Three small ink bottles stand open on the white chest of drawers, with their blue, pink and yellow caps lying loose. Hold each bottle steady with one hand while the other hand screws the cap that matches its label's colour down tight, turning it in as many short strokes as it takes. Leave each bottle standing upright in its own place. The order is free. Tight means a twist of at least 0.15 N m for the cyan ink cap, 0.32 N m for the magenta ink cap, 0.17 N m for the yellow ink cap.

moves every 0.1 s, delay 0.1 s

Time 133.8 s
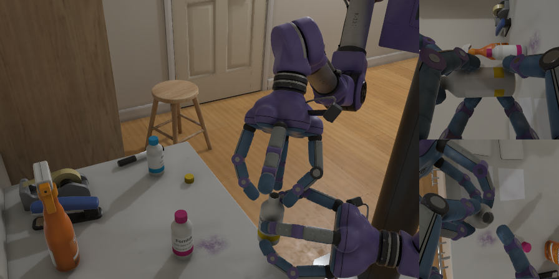C532 R529610379482580443404498528040t500470679i645500658m500530678r358500661 L531628377405503530523571567052t500539677i535505676m496467676r466496677

R493479510 Li477485489r526518486
R494479509
R495483507 Li477484488m512520490r526519485
R496489505
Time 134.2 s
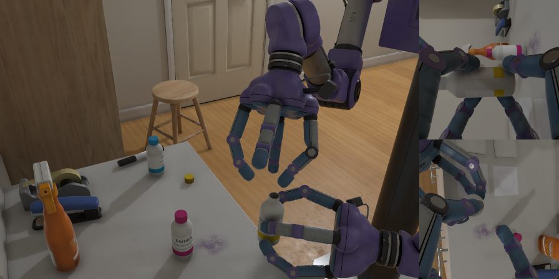C532 R527602383482580443404498528040t500470679i645500659m500530678r356500659 L531628377405503530523571567053t500539677i535504677m496467676r466496677

R498494503i502500498
Li476483488m514520491
hold
hold
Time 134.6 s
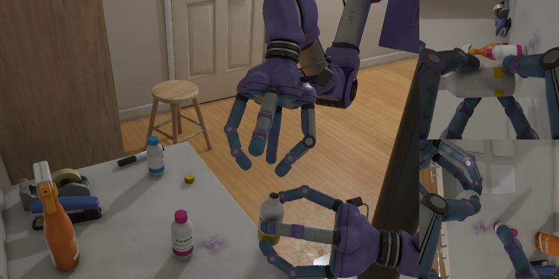C532 R526598385482580443404498528040t500470679i644500659m500530678r355500659 L531628377405503530523571567053t500539677i535504677m496466676r466497677

Rt500496501i501500499m500504502r500499500 Lt499482492i476482488m515520490
Rt500477506i493500506m500523507r508500507
Rt500453507i480500514m500551507r521500515
Rt500437501i476500515m500563501r525500516 Lt499482492i476481487m516521490
Rt500448495i474500513m500557493r520500511
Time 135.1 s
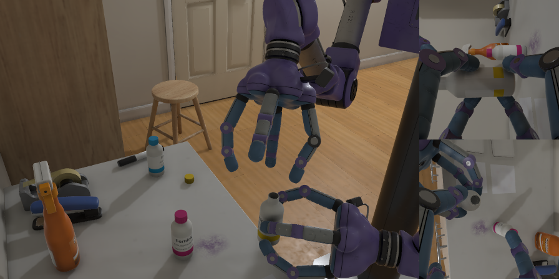C532 R526598385482580443404498528110t500435687i631500669m500564687r370500670 L531628377405503530523571567053t500539677i535503677m496466676r466496677

Rt500467492r508500503
Ri491500503r500500498 Lt499482492m517521489r526519486
hold
Rr498500497
